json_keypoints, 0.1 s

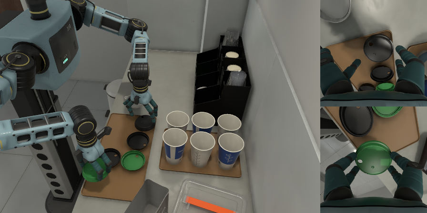R 302 -350 106, 0 0 -100, 87 -50 0, 70, tips 18 -44 131, 19 43 131, -19 43 131, -19 -43 131. L 400 -25 61, -1 0 -100, 97 -26 -1, 112, tips 19 56 130, 19 -92 115, -19 -40 131, -19 63 132. Base. Camera 591 -845 855, -10 74 -67, 99 13 0
{"right": {"points": [301.6, -350.2, 225.6, 262.6, -327.1, 105.7, 340.8, -372.1, 105.5], "thumb": [18.0, -43.6, 131.2], "index": [18.6, 42.9, 131.1], "middle": [-18.6, 42.8, 131.2], "ring": [-18.6, -43.2, 131.4]}, "left": {"points": [400.2, -24.8, 180.6, 463.2, -41.6, 60.2, 335.9, -7.9, 60.9], "thumb": [19.1, 55.6, 130.5], "index": [18.6, -92.5, 114.6], "middle": [-18.6, -39.6, 131.1], "ring": [-18.6, 63.4, 131.6]}, "base": [0.0, 0.0, 0.000]}

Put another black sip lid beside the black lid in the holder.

{"right": {"points": [301.6, -350.0, 225.6, 268.8, -330.7, 105.6, 334.5, -368.5, 105.6], "thumb": [17.7, -37.6, 131.2], "index": [19.6, 34.0, 131.1], "middle": [-17.6, 34.7, 131.2], "ring": [-17.6, -35.2, 131.3]}, "left": {"points": [398.7, -23.8, 150.5, 462.1, -40.7, 30.3, 334.7, -7.0, 30.6], "index": [18.6, -92.7, 114.6], "middle": [-18.6, -39.3, 131.1], "ring": [-18.6, 63.3, 131.7]}, "base": [0.0, 0.1, 0.000]}
